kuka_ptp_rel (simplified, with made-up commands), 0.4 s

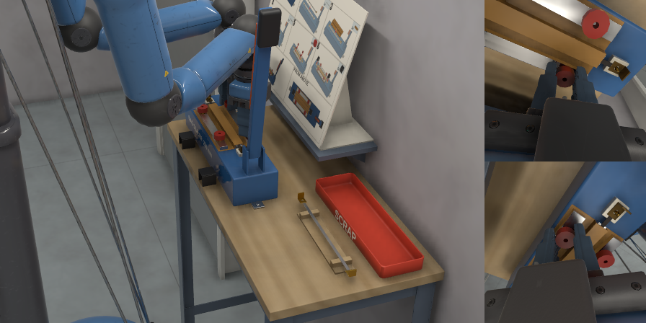R joints -29 7 92 0 -99 84, 431 -24 98, 0 0 -100, -82 -57 0, 23. L joints -17 5 94 0 -99 -158, 452 105 97, 0 0 -100, -9 100 0, 23. Torso joints 819. Base. Camera -326 -1362 974, 41 74 -53, 88 -48 0

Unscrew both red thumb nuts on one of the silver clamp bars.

R: PTP_REL {A1 -0.14, A2 -0.19, A3 0.21, A4 -0.12, A5 0.14, A6 -34.16}
R: GRIP(13.3)
L: PTP_REL {A1 -0.04, A2 0.02, A3 -0.07, A4 -0.07, A5 0.00, A6 34.38}
L: GRIP(13.3)
